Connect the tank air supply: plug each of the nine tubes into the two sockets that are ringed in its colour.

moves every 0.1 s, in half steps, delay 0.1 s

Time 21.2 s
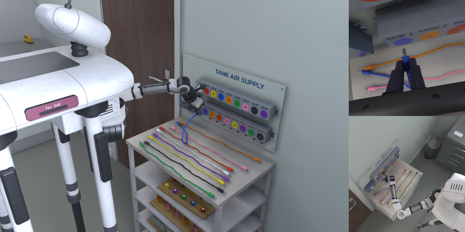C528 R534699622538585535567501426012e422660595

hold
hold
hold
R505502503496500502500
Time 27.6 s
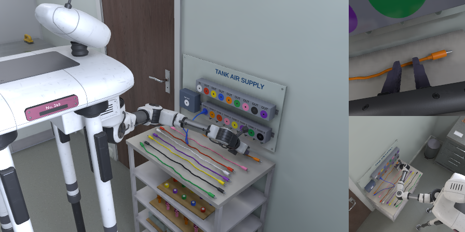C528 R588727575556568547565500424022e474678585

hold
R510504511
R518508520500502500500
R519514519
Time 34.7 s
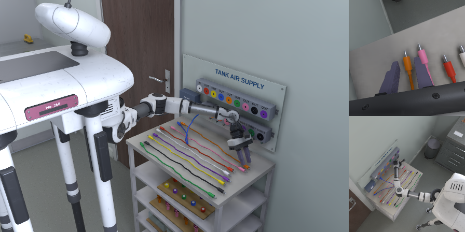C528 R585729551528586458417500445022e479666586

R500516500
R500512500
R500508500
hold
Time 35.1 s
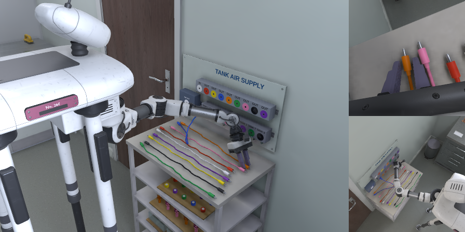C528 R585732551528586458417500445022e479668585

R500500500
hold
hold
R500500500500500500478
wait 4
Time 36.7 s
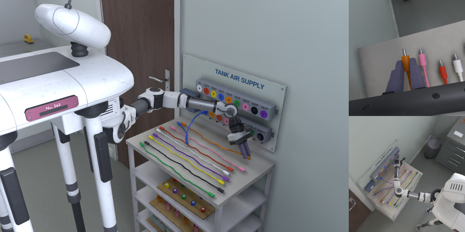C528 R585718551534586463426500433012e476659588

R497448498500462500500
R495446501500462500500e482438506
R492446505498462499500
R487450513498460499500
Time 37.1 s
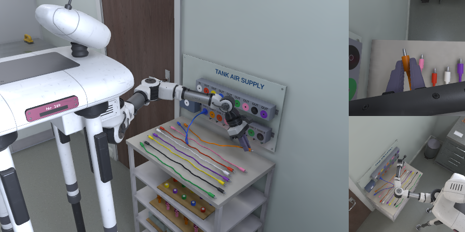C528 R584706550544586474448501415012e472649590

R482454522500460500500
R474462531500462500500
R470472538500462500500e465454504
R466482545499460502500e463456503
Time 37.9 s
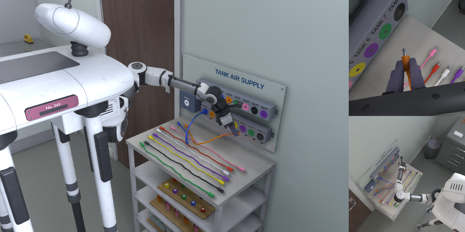C528 R571696566551586502503500400012e457630592

R458502559500460500500e465480500
R454504561500462500500e463482499
R453504567500462500500e461482500
R450504571500462500500
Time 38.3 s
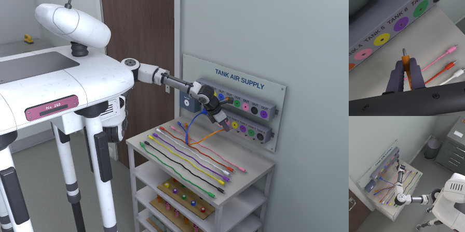C528 R561697581548586518535500406012e447625592

R450504575502462501500e458512507
R450506575502464501500e461532511
R455506575500468500500e463522508
R460504570500474500500e468506502
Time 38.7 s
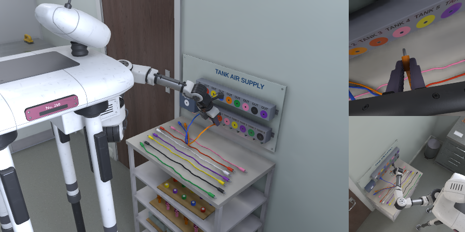C528 R552698594542586529556501417012e441628593

R467502562500480500500e477504500
R475504553500486500500e479502499
R481504547
R484502537500498500500
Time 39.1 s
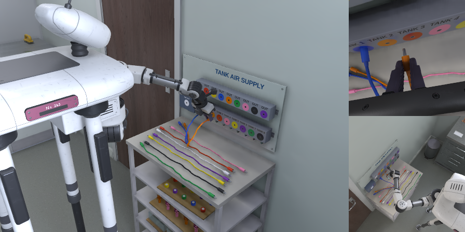C528 R545699607538586534566500425012e435629594

R488500528
R493500519
hold
hold
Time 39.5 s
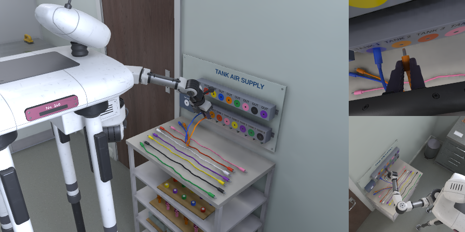C528 R543699613538586534566500425012e432630594

hold
hold
hold
hold
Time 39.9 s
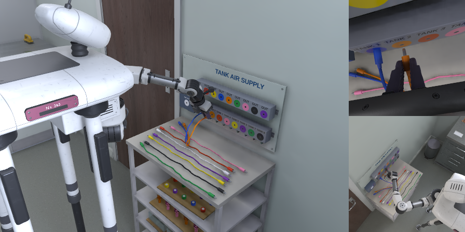C528 R543699612538586534566500425012e432630594

hold
R499502502499498502500
R499502506
R501502505499500502500
R504500505
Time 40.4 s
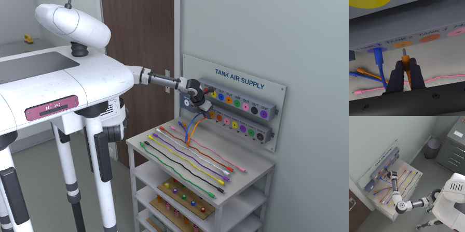C528 R543699613537586534567501426012e433631594

R508500507
R510500511
R513500513
R515500514501500498500e513500501
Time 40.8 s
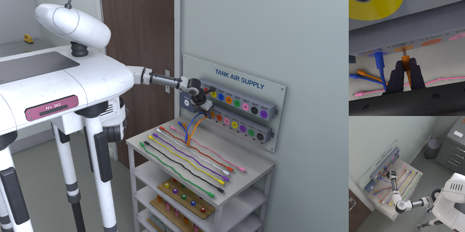C528 R545699615537587534567501426012e435631594

R517500515502500497500e513500501
R517500515
R518500516502500497500
R517500515505500496500
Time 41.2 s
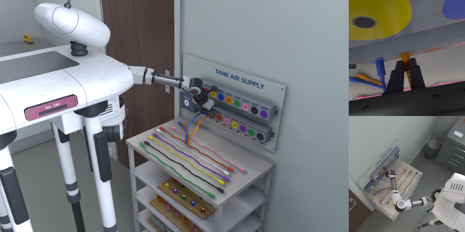C528 R547699617537586534567500426012e437632594

R517500518
R519500519
hold
R517500518
R513500513503500495500
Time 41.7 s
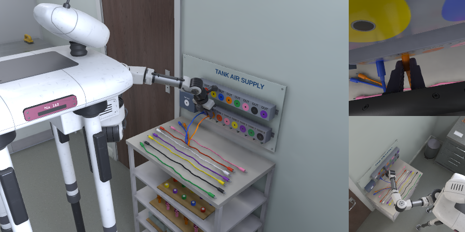C528 R547699617537587534567501426012e437632594

R508500507502500497500
R503500502501500498500
R498500499500500500500
R497500498
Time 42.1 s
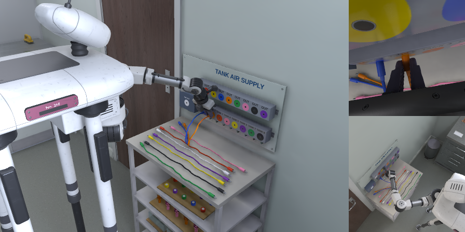C528 R547699617537587534567501425012e437632594

hold
R498500496497500501500
hold
hold
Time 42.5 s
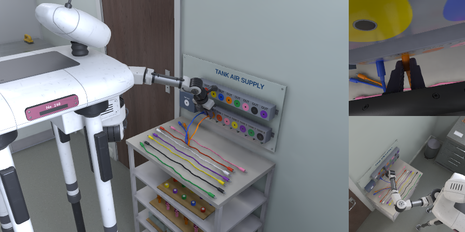C528 R547699617537587533567500426012e436632594

R497500498499500502510
hold
hold
hold
R499496497
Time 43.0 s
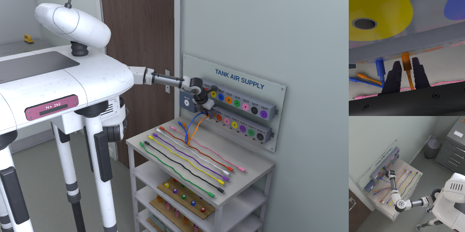C528 R547699617537587533567500426022e436632594

R493482491e496482495
R486468480e486472492
R491468457500512500500e481476493
R500478437500524500500
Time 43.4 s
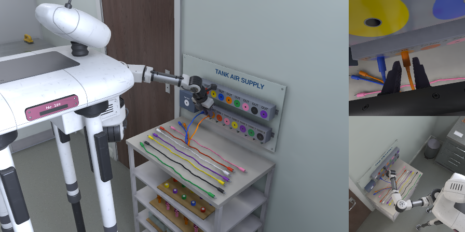C528 R545695614537587533566500425022e434628593

R510496433500534500500
R515512437500538500500
R519520441500540500500e500518504
R520522444500540500500e504518505
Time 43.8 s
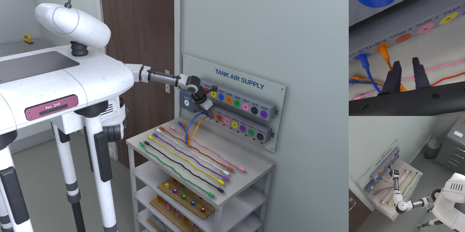C528 R547694601543587524549500413022e432629593

R519524446500540500500e509522505
R520526444500540500500e510526506
R520526447500540500500e512530507
R520524447500538500500e515528507
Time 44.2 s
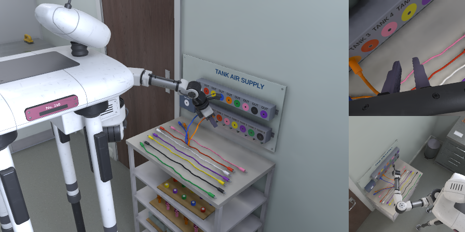C528 R551700588549587509517501402022e435635595

R519524446500538500500e517528506
R520526444498540499500e520532505
R519526446498540499500e523532505
R519526446500540500500e528530503
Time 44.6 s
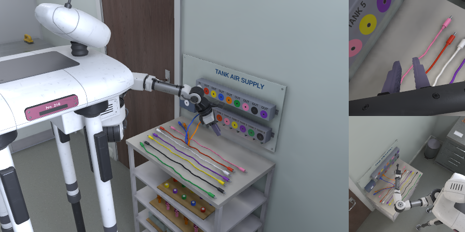C528 R555705576550586494489500401022e439641596

R518524448500540500500e527528502
R517524445500540500500
R518524448500540500500
R519524446500540500500
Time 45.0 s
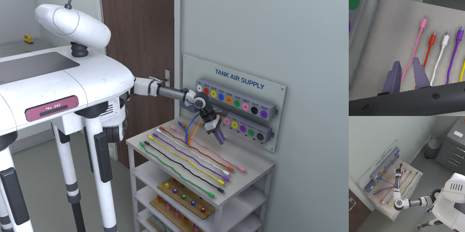C528 R559709566547586482464500407022e444646596

R517524445498538499500
R516526447498538499500e540528496
R517530449500538500500
R517532452500534500500
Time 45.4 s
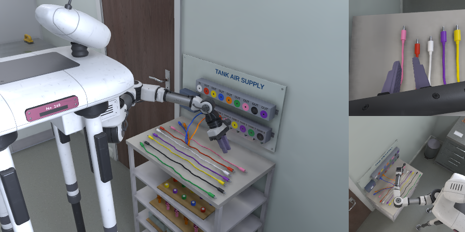C528 R563716554539586467436500423022e454655595

R513532459500522500500
R509534470500512500500
R505530484
R503524495
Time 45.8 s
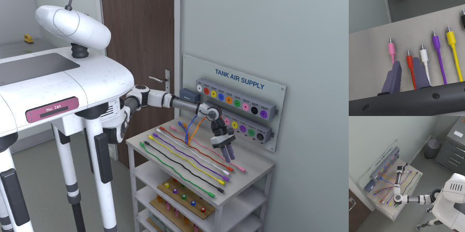C528 R565722546534586462425500434022e459659594

R500514500
hold
R500500500
hold
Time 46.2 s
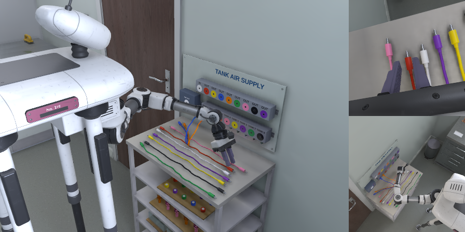C528 R565725545534586462425500434022e460661594

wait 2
R498512499501502498500
R498526499
R498530499
R498526499
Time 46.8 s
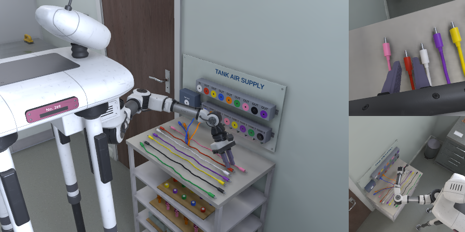C528 R565729545534586462424501435022e460664593

R498520499
R500514500
R502508501
hold
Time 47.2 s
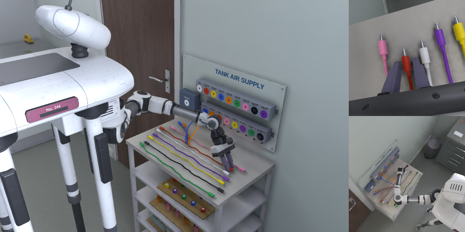C528 R565732545534586462424501435022e460666593

R500500500
hold
hold
R500500500500500500478
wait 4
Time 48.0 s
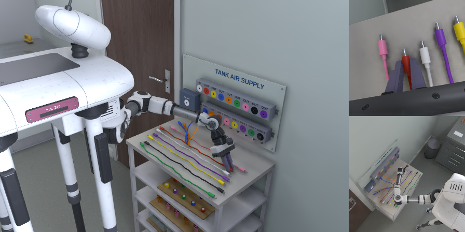C528 R565732545534586462424501435013e460666593

hold
R502490501
R503470502e503478502
R505450503500494500500e500464504
R507436504500482500500e494454506
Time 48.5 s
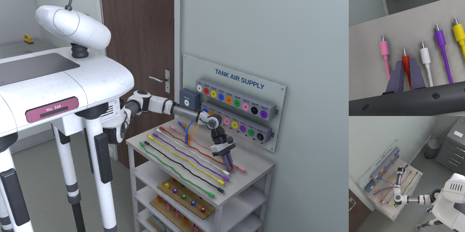C528 R566728546534586462425501434012e460662594

R504436505500472500500
R503444502498466499500
R503452502498462499500
R503452502500460500500
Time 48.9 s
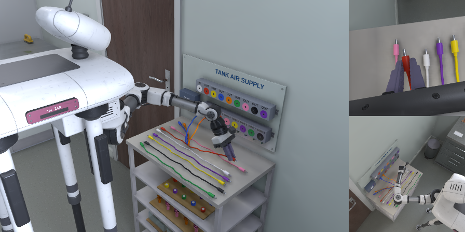C528 R567716546541586470440500420012e458653595

R503450502500460500500
R502452504500462500500e500446496
R500454512500462500500e499448495
R499454521498462499500e494452494
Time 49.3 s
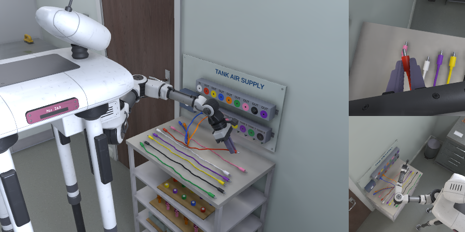C528 R567707547548586481462501407012e457644594

R497460528498462499500
R494466536500462500500
R490474543500460500500
R488482551500460500500
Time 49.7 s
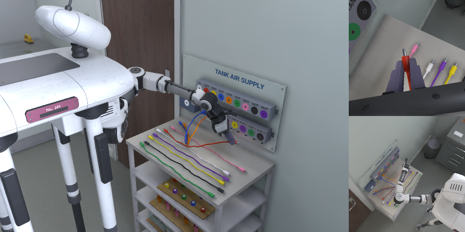C528 R566698553551586495490500401012e455636593

R486492555500462500500e482480499
R484500558500462500500e485482498
R482504561500460500500e484488500
R481506566500460500500e486492501
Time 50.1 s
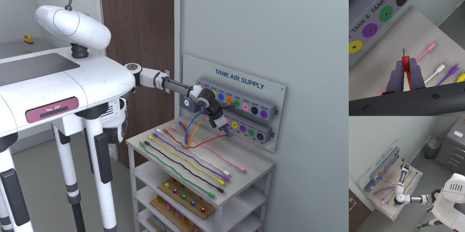C528 R564696564551586510518500402012e451631593

R481506570500462500500e486494501
R479506574500462500500e486496501
R478504575501464498500e483500501
R477504577503466499500e486498501
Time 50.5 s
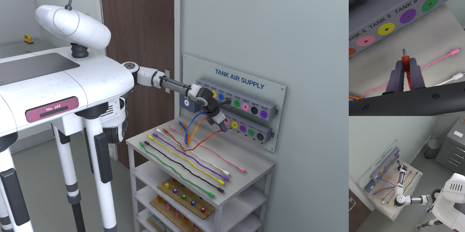C528 R559697581545586525549500413012e447630593

R477506573502470501500e486498501
R480504565500478500500e483500501
R480504556500486500500e480502502
R481502547500492500500
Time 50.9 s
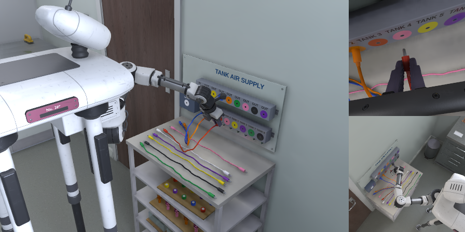C528 R555698594540585533563501423012e445630593

R484502537500496500500
R491502527
R494502517
hold
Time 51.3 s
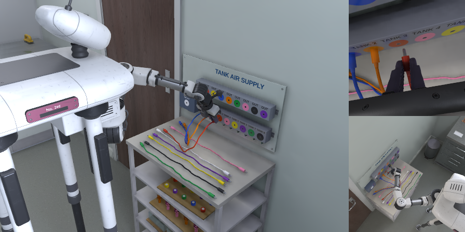C528 R552699603539585535567500425012e441632594

R499500502
hold
hold
hold
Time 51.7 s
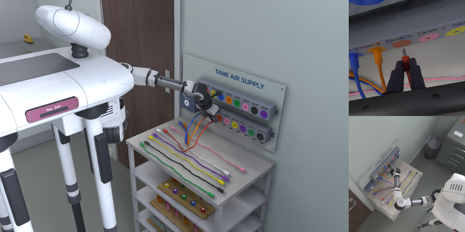C528 R551699603539585535566500425012e440632594

hold
R502500504499500502500
R507500509496498502500
R510500511
R510500511
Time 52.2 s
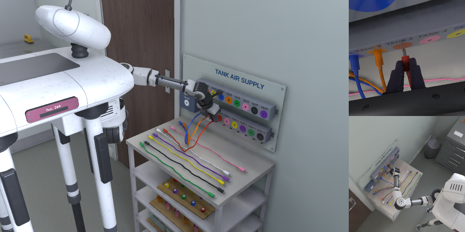C528 R553699605538586534567500426012e442632594

R512500512
R513500513503500499500
R517500515504500498500e513498498
R518500516
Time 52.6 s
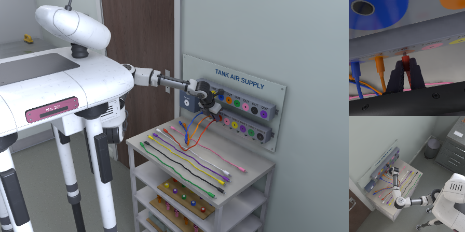C528 R555699607537586535567500426012e444633594

R518500516502502497500
R518500516503502495500
R518500516
R520500517
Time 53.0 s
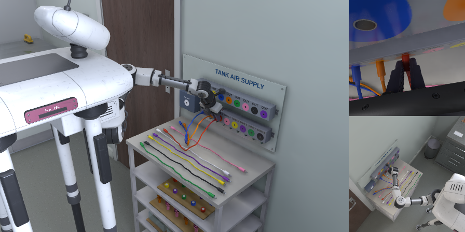C528 R556699608537586534567500426012e445633594

R520500517506500494500
R518500516
R513500513503500495500
R508500507502500497500
R503500502501500498500
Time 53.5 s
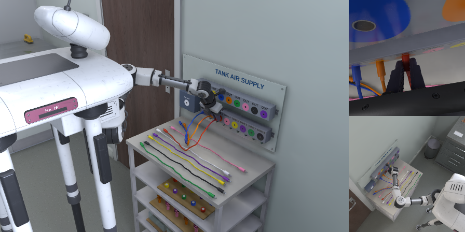C528 R556699608537586534567501426012e445633594

R499500497500500500500
R498500496
hold
hold
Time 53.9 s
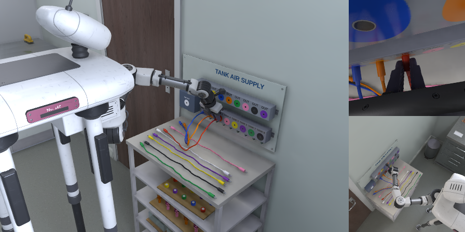C528 R556699608537586534567501426012e445633594

R498500496497500501510
hold
hold
R498500496
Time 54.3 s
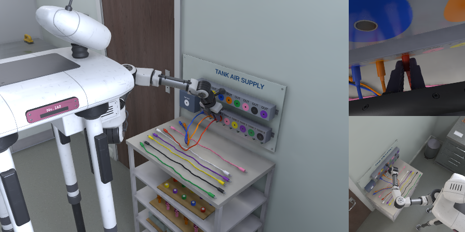C528 R556699608537586534567500426012e445633594

hold
hold
R495490497
R489474491e489478496
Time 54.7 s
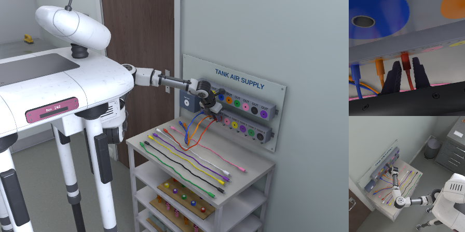C528 R555699607537587533567500426022e444633594

R488462474500506500500e483470494
R489456452500516500500e481472493
R496464441500526500500e480482495
R503476441500532500500
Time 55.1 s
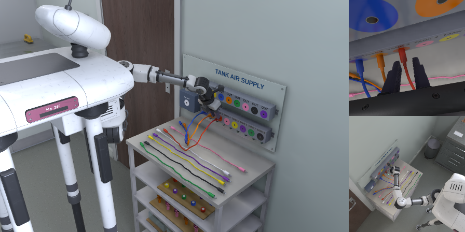C528 R553691600539587531561500421022e440627593

R509488442500536500500
R512494442500538500500
R515498441500538500500e501508503
R515504441500538500500e505510503
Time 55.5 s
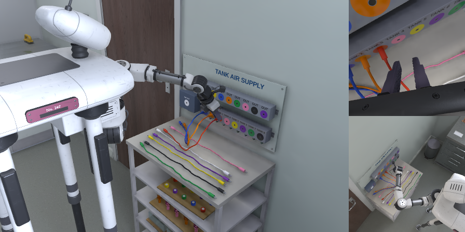C528 R554688589546586521541500409022e439628593

R516512442500538500500e509518505
R519518446500538500500e515526507
R519524449500538500500e517526506
R520532451500538500500
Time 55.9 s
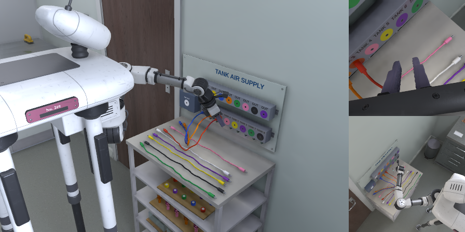C528 R558691576550586506511500401022e442633594

R519538458500538500500
R520542463500538500500
R520544467500536500500
R519548472500536500500
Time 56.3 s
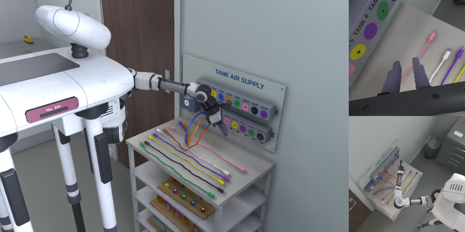C528 R562698568550586494486501401022e446640595

R518550474500538500500e525542501
R519550476500538500500e526540499
R520548475500538500500e532546498
R522546471500536500500e535544496
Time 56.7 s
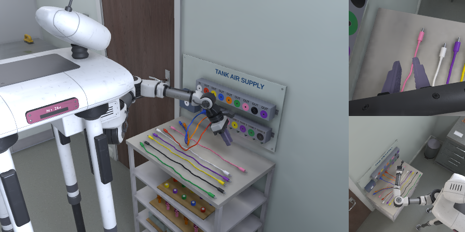C528 R566708562546586480460500408022e451649596

R523544470500536500500e540544491
R524542468500538500500e544542489
R528536465498536499500e548532487
R527534463500532500500
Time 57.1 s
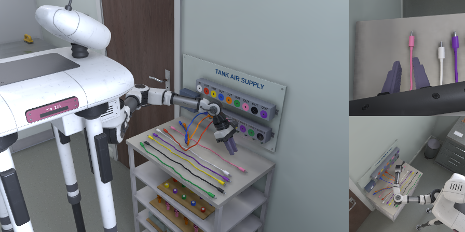C528 R571719554538586466434500425022e463660593

R529526464501524498500
R527518467501516498500
R523514474
R517510480
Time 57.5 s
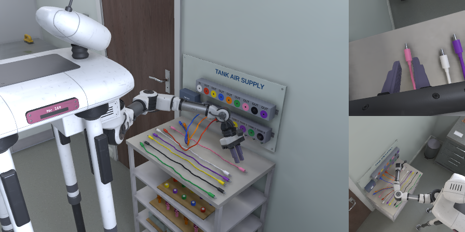C528 R577724548533586461423500436022e469664591

R511506486
R504502493500500500500
hold
hold
